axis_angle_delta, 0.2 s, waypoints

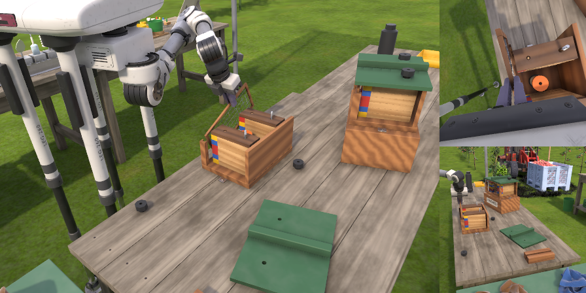R 498 127 187, 11 40 -91, 96 -27 0, 7. Base. Camera 905 -844 672, -36 77 -53, 91 40 -5

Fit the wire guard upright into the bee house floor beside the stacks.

position: 0.0 0.1 0.3; rotation: -0.93 0.38 -0.01 0.8; gripper: 0.0
base: 0.0 0.0 0.0
